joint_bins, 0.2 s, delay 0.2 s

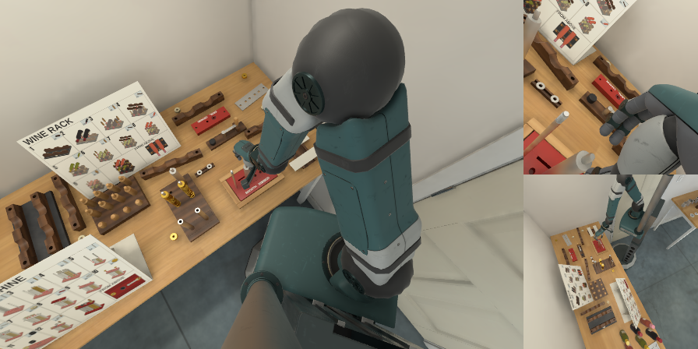R joints -54 31 141 -30 -1, 287 341 201, 2 0 -100, 57 82 2, 38, tips 15 20 125, 24 73 125, 7 73 125. Torso joints 798. Base. Head 18 69. Camera -7 190 924, 34 11 -93, 31 -95 0

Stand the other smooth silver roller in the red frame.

127 124 128 132 128 105 128 127 128 128 129 128 128 129 128 128 128 128 128 128 128
